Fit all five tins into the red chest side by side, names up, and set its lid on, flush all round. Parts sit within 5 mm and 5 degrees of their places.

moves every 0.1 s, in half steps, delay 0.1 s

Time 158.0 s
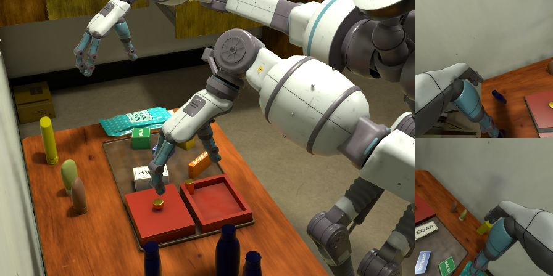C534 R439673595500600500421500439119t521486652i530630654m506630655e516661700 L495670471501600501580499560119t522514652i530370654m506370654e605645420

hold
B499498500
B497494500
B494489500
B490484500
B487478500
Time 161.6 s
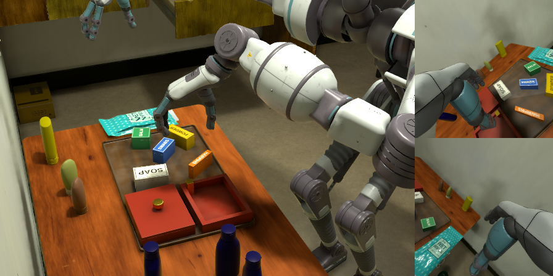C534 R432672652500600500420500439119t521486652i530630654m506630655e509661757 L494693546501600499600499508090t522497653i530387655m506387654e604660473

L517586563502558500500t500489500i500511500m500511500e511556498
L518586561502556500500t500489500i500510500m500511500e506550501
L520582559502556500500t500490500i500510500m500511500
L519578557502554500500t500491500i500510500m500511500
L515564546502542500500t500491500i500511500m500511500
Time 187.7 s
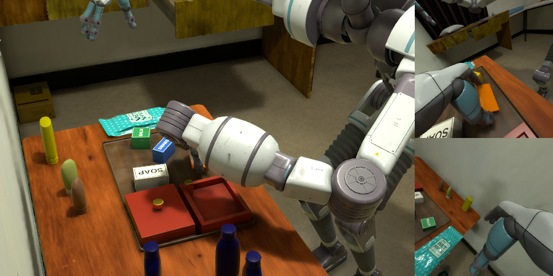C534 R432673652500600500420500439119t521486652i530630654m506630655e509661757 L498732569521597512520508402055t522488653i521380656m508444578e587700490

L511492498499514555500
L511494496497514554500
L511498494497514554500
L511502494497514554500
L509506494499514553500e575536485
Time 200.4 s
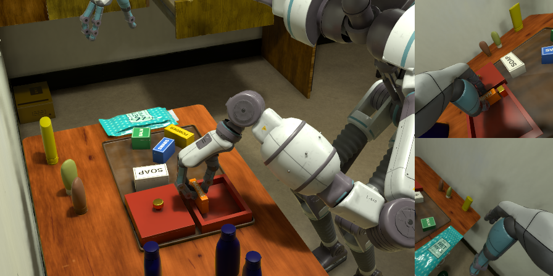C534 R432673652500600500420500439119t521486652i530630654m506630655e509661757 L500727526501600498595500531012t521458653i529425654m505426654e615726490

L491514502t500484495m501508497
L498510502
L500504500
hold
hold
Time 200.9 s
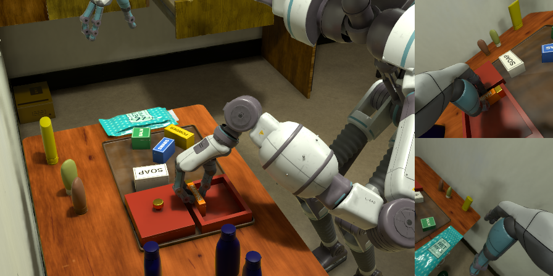C534 R432673652500600500420500439119t521486652i530630654m506630655e509661757 L498730526501600498595500531012t521458653i529425654m506427654e615726491

hold
Lt500492498i500505499m500504499
Lt500499500i500500501m500501500
Lt500501500i500499500m500499500
hold
Lt500500499i500499499m500499499
L500500500t500501500i500499500m500499500
L500498500t500505500i500495500m500494500
L500492500t500510500i500491500m500490500
L500468500t500512500i500488500m500488500
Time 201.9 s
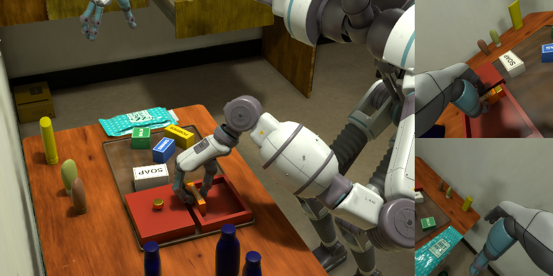C534 R432673652500600500420500439119t521486652i530630654m506630655e509661757 L498730526501600498595500531022t521463653i529421654m505422654e615726491

L497446505t500511500i500487500m500488500
L481442531500502500500t500511500i501488500m500489500
L465456560500506500500t500511500i501489500m500489500
L452476584500508500500t500509500i500492500m500492500e424488531
L447492595502510500500i500496500e422492539
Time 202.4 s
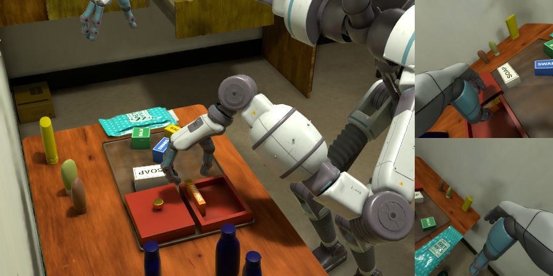C534 R432672652500600500420500439119t521486652i530630654m506630655e509661757 L493718535500600498596500528058t521481653i530402654m505403654e605722492

L445498599502512500500e423496545
L445500599500512500500e426496552
L444500601500512500500e428490550
L444498601502512502500e433460527
L445500599502510502500e437434509
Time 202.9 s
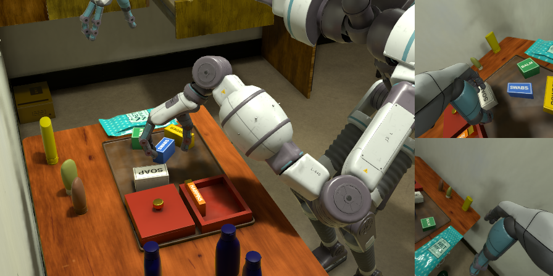C534 R432673652500600500420500439119t521486652i530630654m506630655e509661757 L478718562501600499598499518064t521484653i530399654m505400654e584720505

L443500596502510500500e436444523
L445500597504512501500e436474550
L445504599504512501500e440492563
L446512593502510502500e448496565
L451524586502510502500e457502560
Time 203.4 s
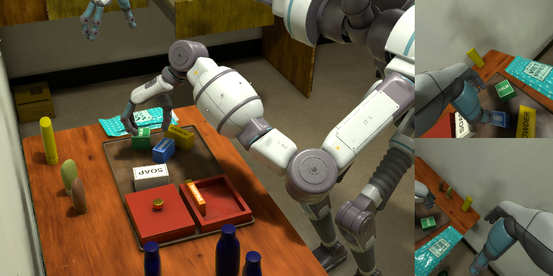C534 R432673652500600500420500439119t521486652i530630654m506630655e509661757 L463718588501600500600499508064t521484653i530399654m505400654e567709515

L464528566502508502500
L476526544502506502500
L488514520
L497506505
hold
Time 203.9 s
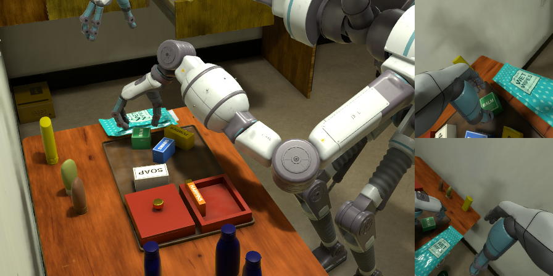C534 R432673652500600500420500439119t521486652i530630654m506630655e509661757 L456723601501600500600499502064t521484653i530399654m505400654e559709526

hold
L500520500
L500540500500502498500
L500546498
L498536498
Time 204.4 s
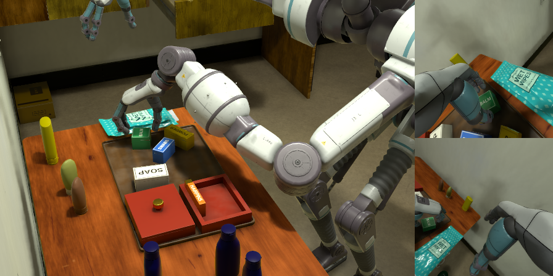C534 R432673652500600500420500439119t521486652i530630654m506630655e509661757 L456729601501600500600499501064t521484653i530399654m505400654e560712526

L500520500
L500506500
hold
hold
Lt500495500i500504500m501503500
Lt500493500i500505500m501505500
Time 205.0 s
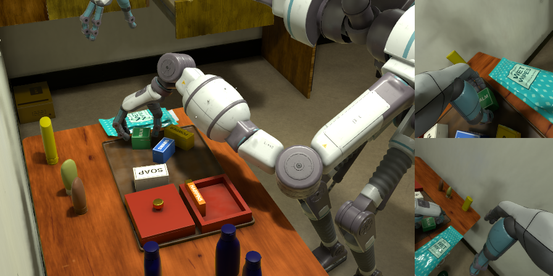C534 R432673652500600500420500439119t521486652i530630654m506630655e509661757 L456733601501600500600499501064t521484653i530399654m505400654e562714526

Lm500505500
Lt500496500i500505500m500505500
Lt500497500m500505500
Lt500502500i500504500m500499500
Lt500497500i500501501m500501500
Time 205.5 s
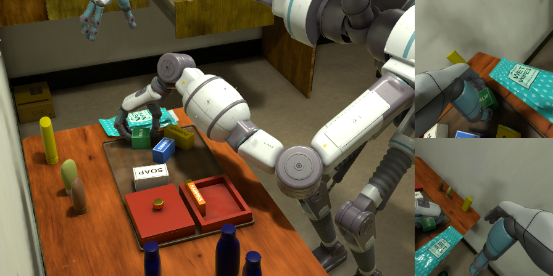C534 R432673652500600500420500439119t521486652i530630654m506630655e509661757 L456733601501600500600499501052t521478653i530406654m506407655e562714526

Lt501487498i500505499m500503499
Lt502478496i500510498m500507498
Lt502478496i500512498m500507498
L500486500t501478496i500514498m500509498
L502458498i500515498e491476494
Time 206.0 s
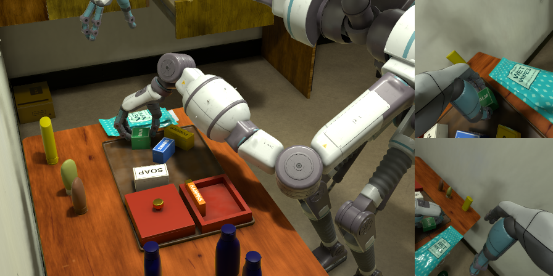C534 R432673652500600500420500439119t521486652i530630654m506630655e509661757 L456733601501600500600499501049t522476653i530406654m506407654e562714526

L511434488500502500500e493466482
L522424472500506500500e503466468
L537438449500516500500e524478446
L550460429500530500500e548490426
L559482414500540498500e569502416
